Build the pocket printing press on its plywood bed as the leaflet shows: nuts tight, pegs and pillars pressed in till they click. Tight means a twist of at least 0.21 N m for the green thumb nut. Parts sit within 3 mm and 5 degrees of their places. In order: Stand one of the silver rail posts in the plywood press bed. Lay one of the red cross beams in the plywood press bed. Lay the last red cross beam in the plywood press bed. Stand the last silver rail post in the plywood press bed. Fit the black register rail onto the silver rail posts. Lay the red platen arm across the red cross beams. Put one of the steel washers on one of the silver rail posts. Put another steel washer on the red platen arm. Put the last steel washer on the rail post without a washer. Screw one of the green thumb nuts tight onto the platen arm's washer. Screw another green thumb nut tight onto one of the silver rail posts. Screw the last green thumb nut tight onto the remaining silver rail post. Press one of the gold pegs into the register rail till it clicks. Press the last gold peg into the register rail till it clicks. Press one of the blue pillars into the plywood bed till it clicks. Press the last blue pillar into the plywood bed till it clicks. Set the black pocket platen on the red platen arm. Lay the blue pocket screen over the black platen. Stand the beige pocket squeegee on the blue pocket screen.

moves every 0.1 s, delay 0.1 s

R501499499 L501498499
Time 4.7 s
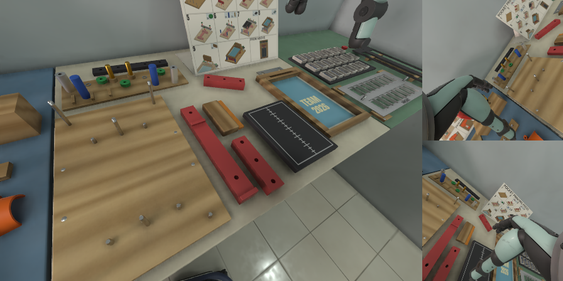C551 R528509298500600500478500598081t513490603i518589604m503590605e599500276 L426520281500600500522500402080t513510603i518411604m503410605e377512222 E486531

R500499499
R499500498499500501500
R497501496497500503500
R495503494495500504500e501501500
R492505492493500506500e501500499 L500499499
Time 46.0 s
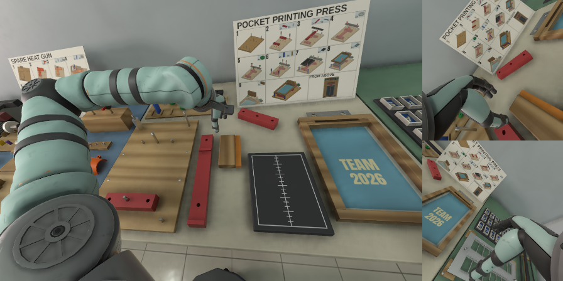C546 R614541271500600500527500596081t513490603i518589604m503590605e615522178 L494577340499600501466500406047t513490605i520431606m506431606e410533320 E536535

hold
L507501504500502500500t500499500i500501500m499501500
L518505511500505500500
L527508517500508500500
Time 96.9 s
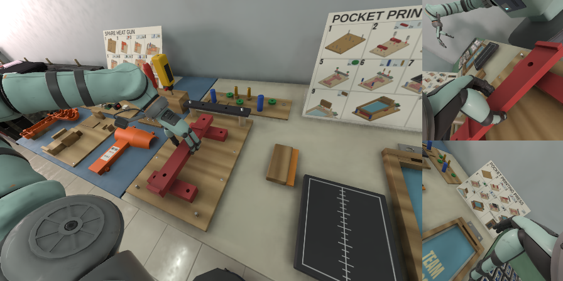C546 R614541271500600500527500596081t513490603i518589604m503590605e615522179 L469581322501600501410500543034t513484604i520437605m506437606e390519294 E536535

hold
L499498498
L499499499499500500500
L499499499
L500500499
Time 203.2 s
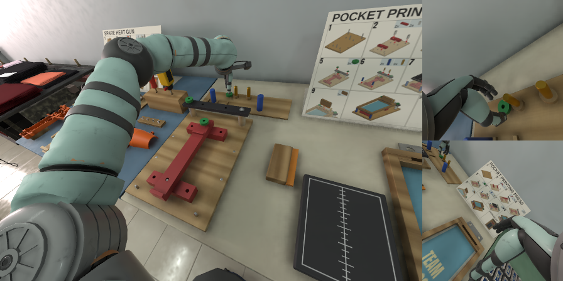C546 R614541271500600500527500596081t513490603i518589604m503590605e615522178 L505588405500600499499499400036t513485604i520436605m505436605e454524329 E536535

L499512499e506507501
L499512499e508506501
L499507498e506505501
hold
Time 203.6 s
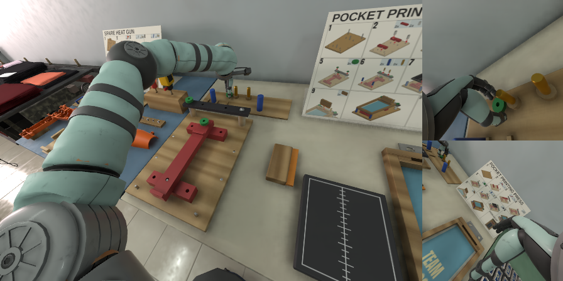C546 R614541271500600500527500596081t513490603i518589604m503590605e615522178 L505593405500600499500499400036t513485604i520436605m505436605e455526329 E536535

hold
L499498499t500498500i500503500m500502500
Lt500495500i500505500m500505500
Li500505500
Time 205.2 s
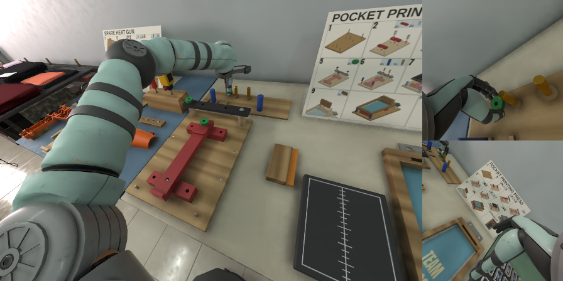C546 R614541271500600500527500596081t513490603i518589604m503590605e614522178 L505591405500600499499499400022t512479604i520444605m506445605e455525329 E536535

L499489499
L499494499
L499497499
hold
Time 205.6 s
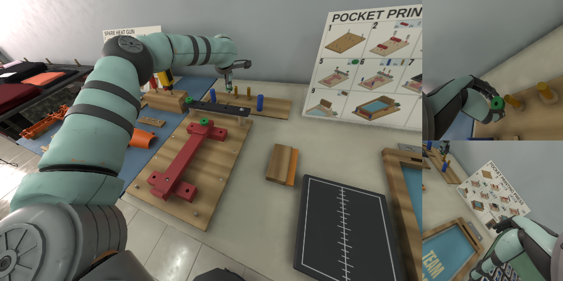C546 R614541271500600500527500596081t513490603i518589604m503590605e615522178 L505587405500600499499499400022t512479604i520444606m506445605e454524329 E536535

hold
L499487498
L499477496
L500472488501498500500
L502472478500495500500
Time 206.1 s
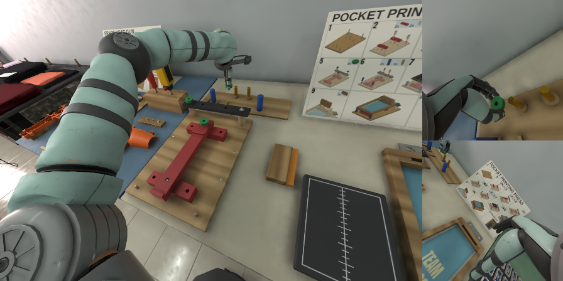C546 R614541271500600500527500596081t513490603i518589604m503590605e614522178 L505582405500600499500499400022t512479604i520444606m506445605e453521328 E536535

L504478466500493500500e492482493
L506486457500492500500
L505490454499491500500
L506490453499490500500e495487493
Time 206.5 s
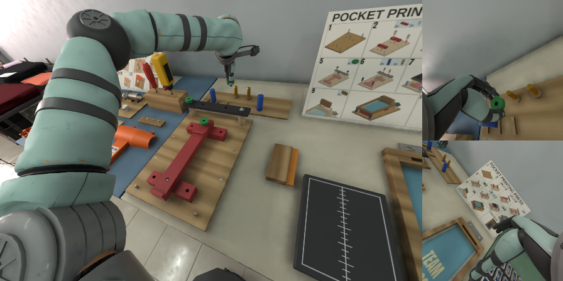C546 R614541271500600500527500596081t513490603i518589604m503590605e615522178 L506574394500600500507500400022t512479604i520444606m506445605e448512325 E536535

L506492452499490499500
L506494452499490499500
L506496452499490500500
L506498455499491501500
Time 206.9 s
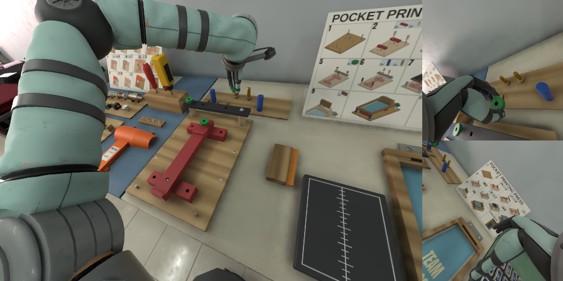C546 R614541271500600500527500596081t513490603i518589604m503590605e615522178 L509571374502600501522500402022t512479604i520444606m506445605e446505321 E536535

L504504466499493501500
L502509479499496500500
L500508490499498500500
L499505497
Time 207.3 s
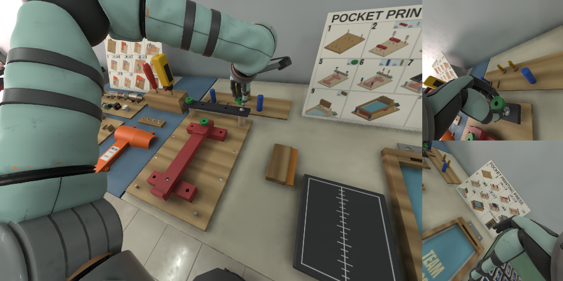C546 R614541271500600500527500596081t513490603i518589604m503590605e614522179 L511572357502600501533500406022t512479604i520444606m506445605e450501318 E536535

L499502499
hold
hold
L499500499500500499500
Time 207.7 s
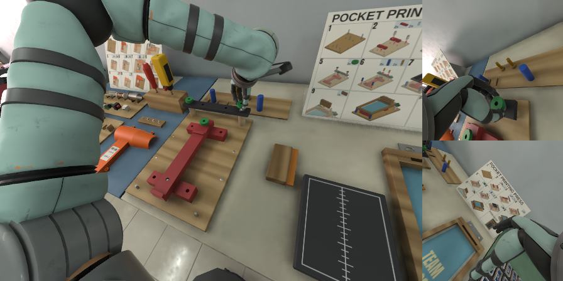C546 R614541271500600500527500596081t513490603i518589604m503590605e615522178 L512574356501600500534500406022t512479604i520444606m506445605e451501318 E536535

L499501499
L499501499t503486497
L499501499
L499501499500500501500
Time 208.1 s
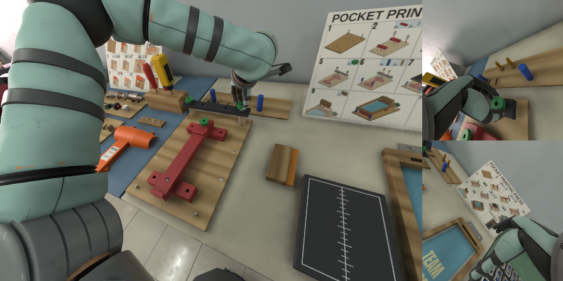C546 R614541271500600500527500596081t513490603i518589604m503590605e615522178 L512575356502600500534499406022t513479604i520444606m506445605e451501318 E536535

L499501499500504502500
L499501499499523502500
L499501499499543501500
L499501499500553499500
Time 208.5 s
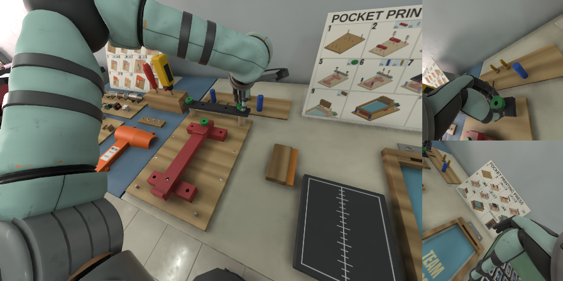C546 R614542271500600500527500596081t513490603i518589604m503590605e614522179 L512576356499600499511499401022t514478605i520444606m506445605e447503320 E536535

L499501499500555499500
L499500499500555499500e462523501
L499501498499555500500
L499500498500554499500
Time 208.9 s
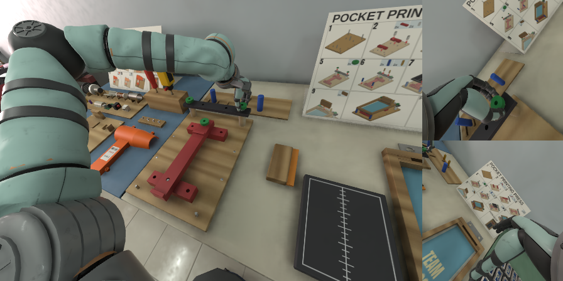C546 R614541271500600500527500596081t513490603i518589604m503590605e615522178 L512576356499600499434499424021t514478605i520443606m506444605e428513321 E536535

L499500499500551498500e492524507
L499500499500533498500
hold
L499500498t500488496
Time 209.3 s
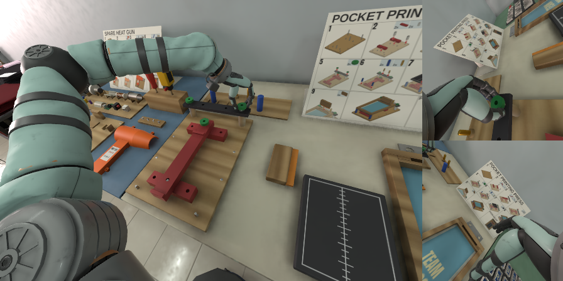C546 R614541271500600500527500596081t513490603i518589604m503590605e615522178 L512576356500600500403500474021t514478605i520443606m506444605e422521323 E536535

hold
L499500498500501500500t500490497i499508498m500506498
Lt501496499i500503499m500502499
Lt501500500i500499500m500499500
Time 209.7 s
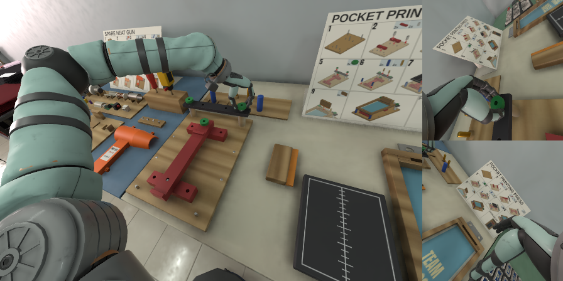C546 R614542271500600500527500596081t513490603i518589604m503590605e615522178 L512576356501600500403501475022t513478604i521443606m506444605e422521323 E536535

Lt501501500i500498500m500499500
Lt501502500i500498500m500498500
Lt501502500i500498500m500498500
L499499499t500505500i500495500m500495500
Lt499503501i499497500
hold
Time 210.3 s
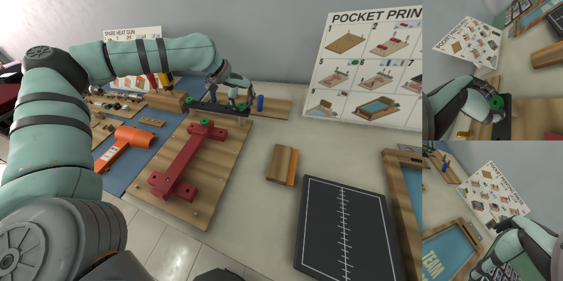C546 R614541271500600500527500596081t513490603i518589604m503590605e615522178 L512576356500600500403500475028t514481604i521440606m505441605e422521323 E536535

Lt499500500m500499500
L500498500500499500500i500501500m500501500
L505498508500497500500m500501500
L510497516500495500500
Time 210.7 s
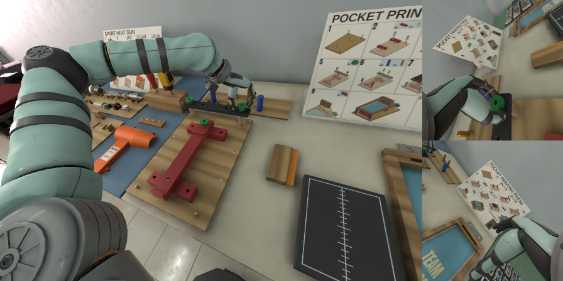C546 R614541271500600500527500596081t513490603i518589604m503590605e615522178 L512576357500600500403500474033t513483605i520438606m506438605e422521323 E536535

L515498515500494500500
L518498509500493500500
L518498499501493500500t501495500
L515498489501493500500t503494500
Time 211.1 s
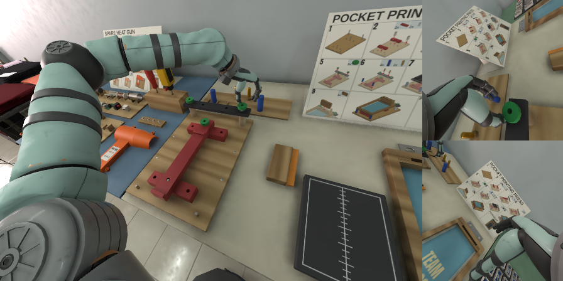C546 R614541271500600500527500596081t513490603i518589604m503590605e615522178 L519576362500600499406499465036t510487605i520438606m506438605e429521325 E536535

L508498482500493500500
L499498479500494500500t507498500
L488499483501494500500t507503501
L481500490500493500500t505506501
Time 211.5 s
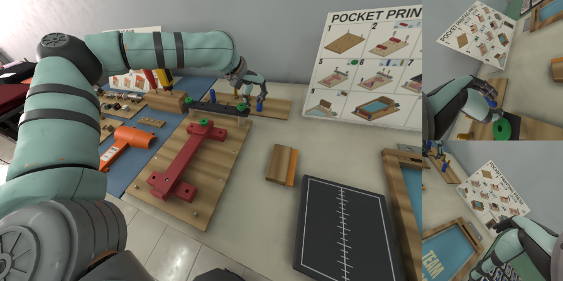C546 R614542271500600500527500596081t513490603i518589604m503590605e614522178 L521575356500600500410500456026t513477604i520438606m506438605e430518325 E536535

L480500501500493500500t501506501
L482500511500493500500t498506501
L489500517500494500500t496504500e500500500
L497499520500494500500t493502500e508498502
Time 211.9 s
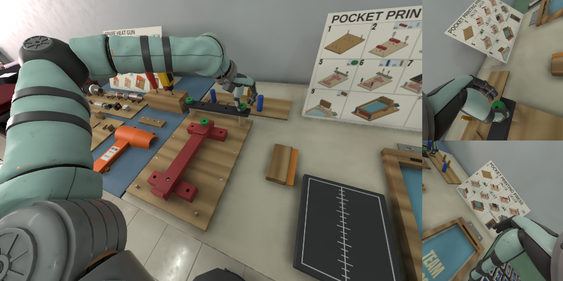C546 R614541271500600500527500596081t513490603i518589604m503590605e615522179 L514576357500600500415500448033t520484605i520438606m506438605e425518323 E536535

L507499517500494500500t492497499
L515499512500493500500t494493499
L518498502501493500500t497491499
L517498491501494500500t501491499
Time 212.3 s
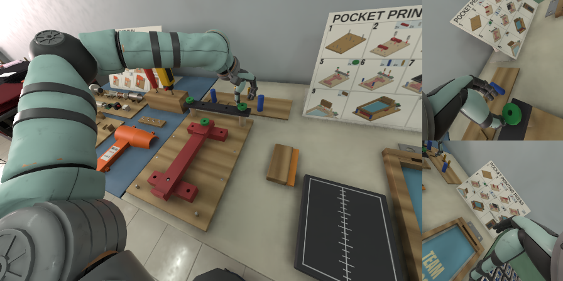C546 R614541271500600500527500596081t513490603i518589604m503590605e615522179 L516576364500600499420499440039t509490604i520438606m506438605e430517324 E536535

L510498483500494500500t504492500
L501498480500493500500t507497501
L492498482501493500500t508503501
L484499487500493500500t506508502
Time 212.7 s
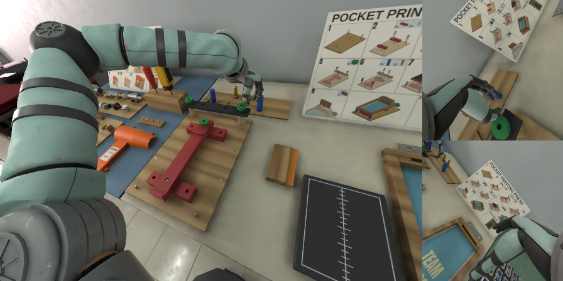C546 R614541271500600500527500596081t513490603i518589604m503590605e614522178 L520576358500600500427500431022t511473603i520438606m506438605e432514324 E536535

L479500497500493500500t503511502
L479501507500494500500t498512502
L485501515500494500500t494511501
L493501521500493500500t493506500
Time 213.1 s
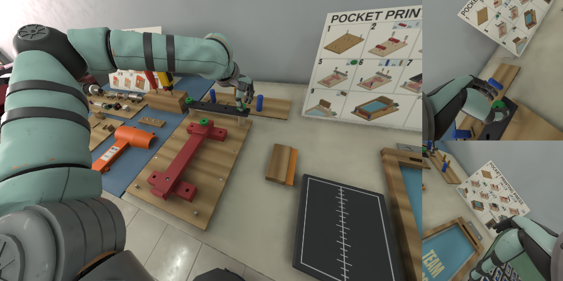C546 R614541271500600500527500596081t513490603i518589604m503590605e615522179 L513576358500600500434500425035t521486605i520438606m506438605e427514323 E536535

L504500519500493500500t492499500
L512499514500494500500t493493500e522497505
L517498504500494500500t496490500e522494503
L518498493501493500500t501488500
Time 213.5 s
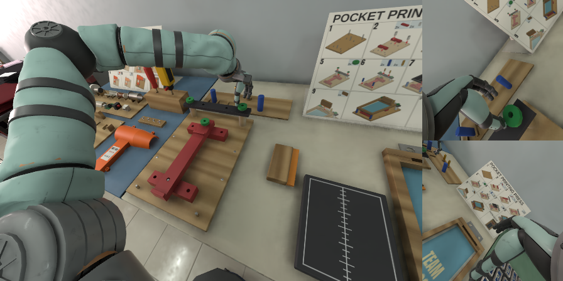C546 R614541271500600500527500596081t513490603i518589604m503590605e615522178 L515576365500600499442499418041t507492604i520438606m506438605e432514323 E536535

L512498485501493500500t506490500
L505498479500494500500t511496500
L494499480500493500500t511503501
L485499485500493500500t508509502
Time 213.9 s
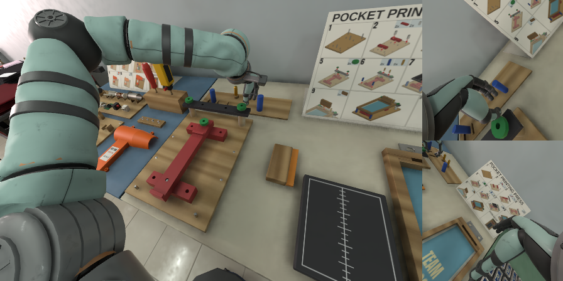C546 R614541271500600500527500596081t513490603i518589604m503590605e614522178 L518576359500600500450499413021t511472602i520438606m506438605e436511323 E536535

L479500494500493500500t503512502
L478500504500493500500t498513502
L483500513500494500500t494510501
L490501520500494500500t491504501
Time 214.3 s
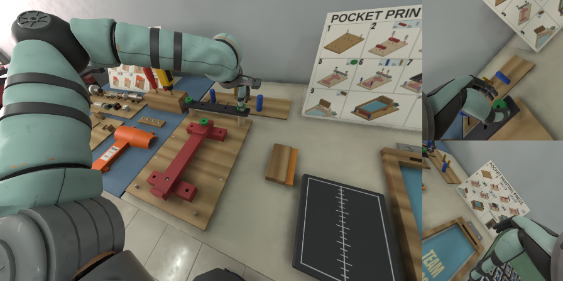C546 R614541271500600500527500596081t513490603i518589604m503590605e614522179 L512576358500600500459500409033t522484604i520438606m506438605e431511322 E536535

L501501519500494501500t492498500
L511500515500494501500t493492500
L517499506500493500500t498488500
L518498496501493500500t503487500
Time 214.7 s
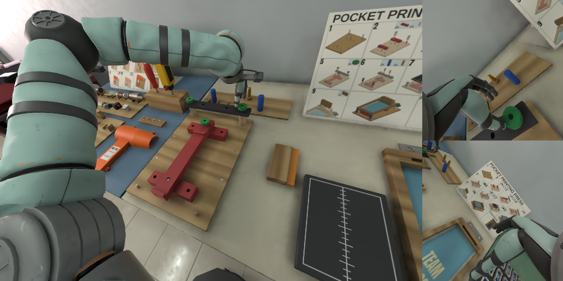C546 R614541271500600500527500596081t513490603i518589604m503590605e615522179 L513576366499600499469499405042t505492604i520438606m506438605e436511323 E536535

L514498486501493500500t509490500e520492499
L508498480501493499500t513496501e514491497
L497498479500493499500t512504502
L487499482500493500500t508509502
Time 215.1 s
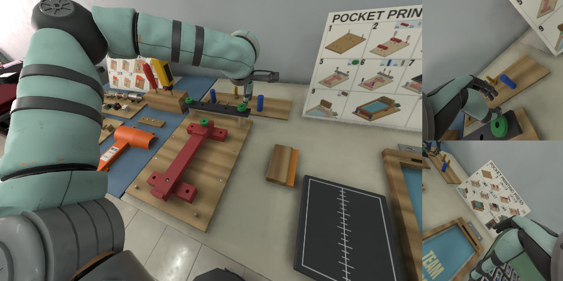C546 R614542271500600500527500596081t513490603i518589604m503590605e614522178 L517576361500600500478500402021t513472602i520438606m506438605e441508322 E536535

L480499491500493500500t502513502
L478500501500494500500t497513502
L482500511500494501500t495510501
L488501518499493501500t493503500
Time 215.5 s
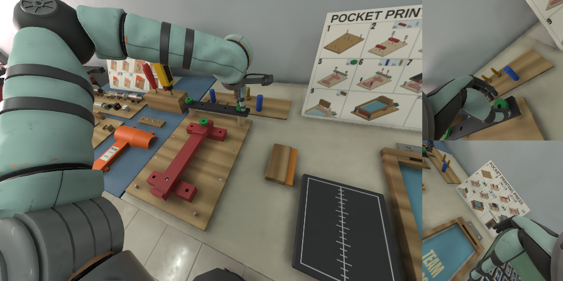C546 R614541271500600500527500596081t513490603i518589604m503590605e614522179 L510576359500600500488500401038t522489605i520438606m506438605e437507321 E536535

L498501519500493500500t493496500
L508500517500494500500t492488500
L514500511500493500500t495481500
L518500503501493500500t502476500
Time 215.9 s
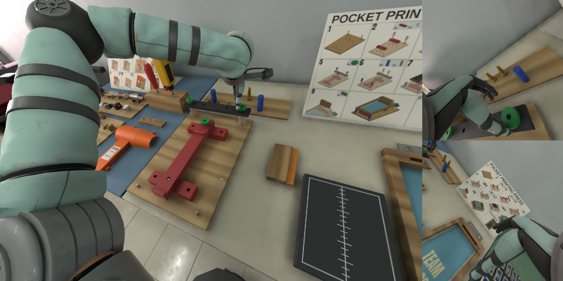C546 R614541271500600500527500596081t513490603i518589604m503590605e615522180 L510576365500600499496499400052t508503604i520438606m506438605e441508323 E536535

L516500494501493500500t511473500
L511499487501492500500t519471500
L503499484500492500500t526471500
L496498484500492500500t529475499
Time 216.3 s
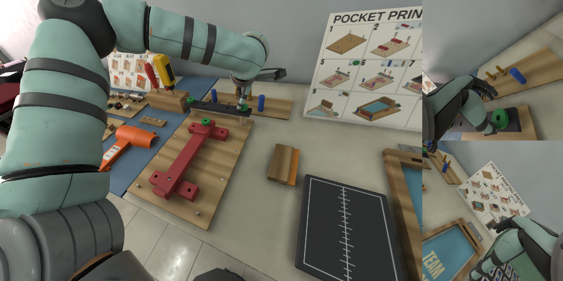C546 R615541271500600500527500596081t513490603i518589604m503590605e616522179 L515577361499600500507500400037t491488600i520438606m506438605e449506322 E536535

L490498491500492500500t530480498
L487498499500493500500t528486498e490503501
L488498508500493500500t525490498e493506503
L492498516500492500500t521491497e500505503
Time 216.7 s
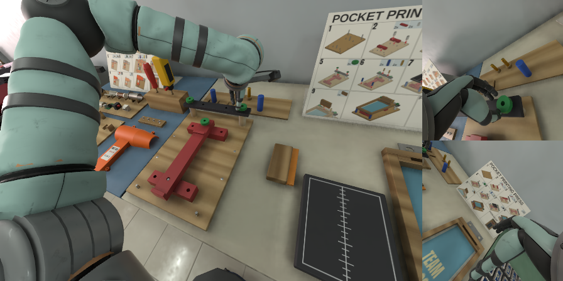C546 R614541271500600500527500596081t513490603i518589604m503590605e615522179 L508577359500600499517499401025t511476603i520438606m506438605e444505321 E536535

L501499519501492500500t517491497
L510499518501493500500t515491497
L517499510500493500500t512495498
L518498499500493500500t494508503
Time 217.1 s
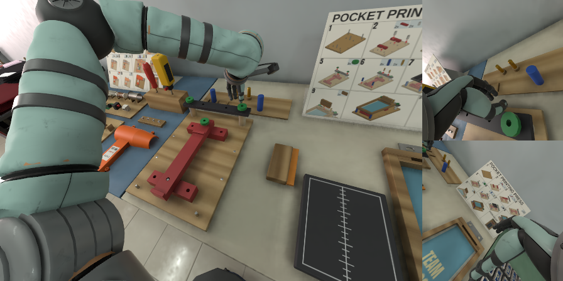C546 R614541271500600500527500596081t513490603i518589604m503590605e615522179 L509577366500600500528500404019t528470601i520438606m506438605e447506321 E536535

L512497488501493500500t486512504
L506497482501493500500t486511503
L498498481500494500500t491507501
L491499483500494500500t495504500
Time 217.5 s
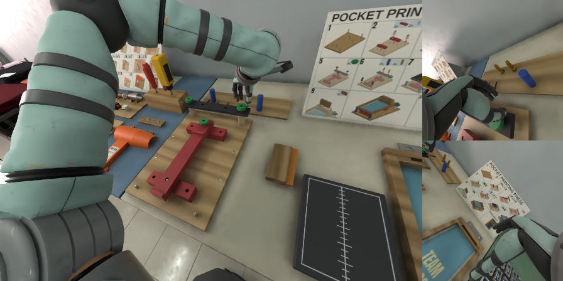C546 R614541271500600500527500596081t513490603i518589604m503590605e614522178 L514576362500600500536500407029t517480605i520438606m506438605e454504320 E536535

L491499489
L494499495499499500500t490504500
hold
Lt495500500
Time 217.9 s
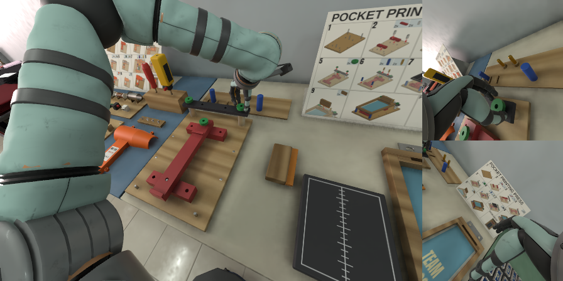C546 R614541271500600500527500596081t513490603i518589604m503590605e614522178 L511576357500600500542500409035t513485605i520438606m506438605e454502319 E536535

L497499500
L491499500t498498499
L484499502t499497499
L483498508t500496499
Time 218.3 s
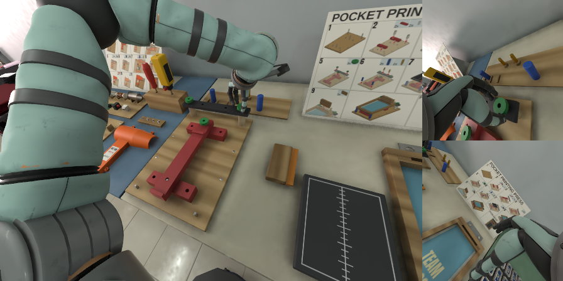C546 R614541271500600500527500596081t513490603i518589604m503590605e614522178 L509576357500600500542500409036t510487604i520438606m506438605e452502319 E536535

L487498515t501495500
L497499517t503496500
L508500516
L515499509t504499500
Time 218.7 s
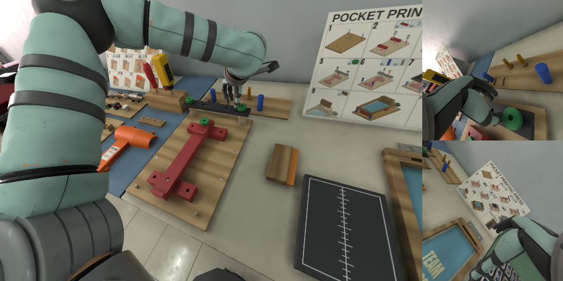C546 R614541271500600500527500596081t513490603i518589604m503590605e615522179 L506576363500600499542499409032t509483604i520438606m506438605e449504320 E536535

L519499500t505501501
L517499490t506504502
L511499483t504506502
L501499479t502510502
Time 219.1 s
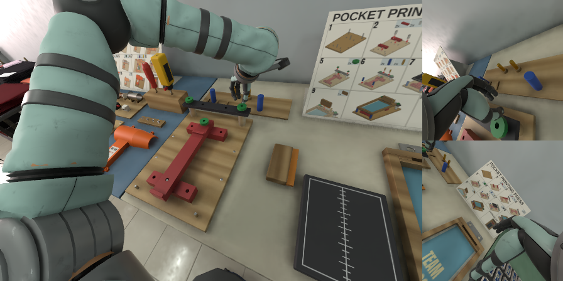C546 R614541271500600500527500596081t513490603i518589604m503590605e614522178 L513576363500600499542499409026t515476604i520438606m506438605e455505320 E536535

L492498479t498510501
L492498485t496508500
L497499492t493505500
L500499497t497500500
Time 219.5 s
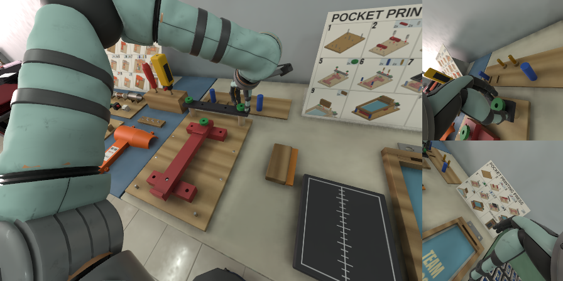C546 R614541271500600500527500596081t513490603i518589604m503590605e614522178 L511576357500600500542500409035t516486605i520438606m506438605e454502319 E536535

Lt498497500
L500499499t499495500i500504500m500503500
Lt500493500i500506500m500505500
Lt500493500i500507500m500505500
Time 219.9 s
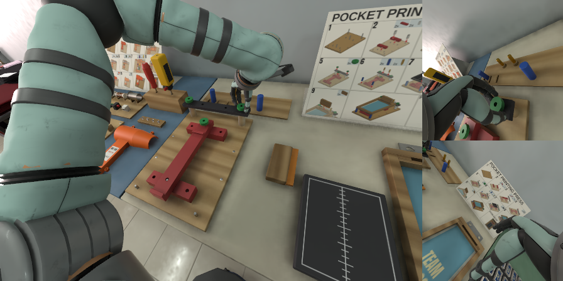C546 R614541271500600500527500596081t513490603i518589604m503590605e614522178 L512576356500600499542500409031t512484605i520440606m506440605e454502319 E536535

Lt500493500i500507500m500505500
Lt500498499i500503499m500506499
Lt500494498i499504499m500502499
Lt501486496i499507498m500504498
Lt502479494i499510497m499507497
L499498499500502500500t502477494i499511497m499508497
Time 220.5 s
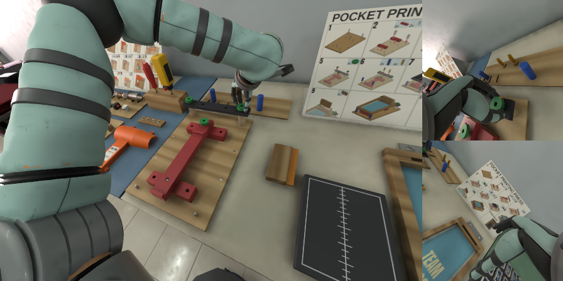C546 R614541271500600500527500596081t513490603i518589604m503590605e614522178 L512577356500600499542500409023t513480605i520445606m506444605e454502319 E536535

L499498500500514500500
L498498500500529500500t502479494
L498499500500537499500i498511496
L499499500500539499500
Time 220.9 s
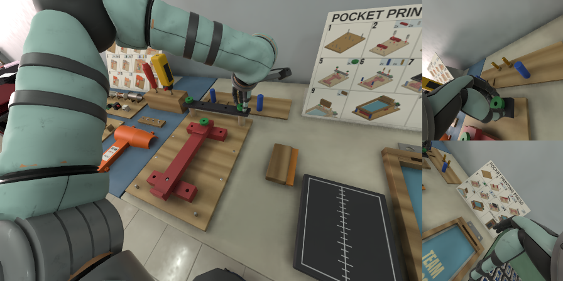C546 R614541271500600500527500596081t513490603i518589604m503590605e614522179 L512576356499600499528500404021t513479605i521445606m505445605e448504320 E536535

L500498499500539499500t496479493i498512496e466515503
L501498499500537500500
L501498499500524500500t492480493i498513496m501504498
L500498499500509499500
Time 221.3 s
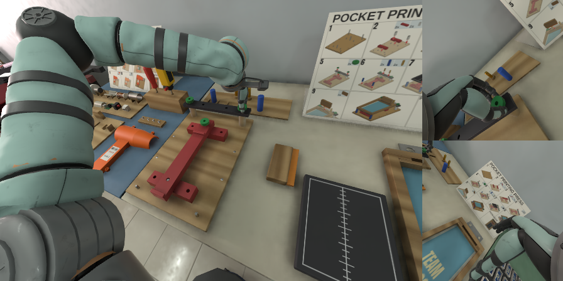C546 R614541271500600500527500596081t513490603i518589604m503590605e615522178 L512577356499600500465499406020t519478605i520444606m504447604e433511322 E536535

hold
L501498499500501500500t490481493
hold
Lt490481494i499512497m501507498
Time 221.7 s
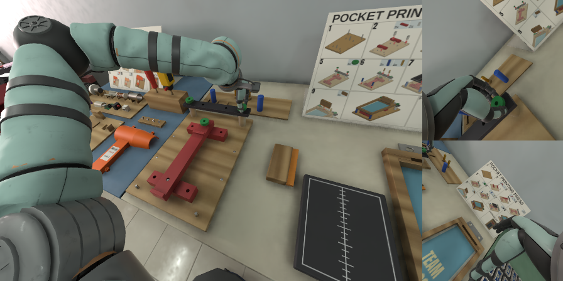C546 R614541271500600500527500596081t513490603i518589604m503590605e615522178 L512577356500600500458500409020t519478605i519444606m504446604e431512322 E536535

L498498500500501500500
L497498500500513500500
L498499499500528500500t491480493i499509497
L497499500500535500500
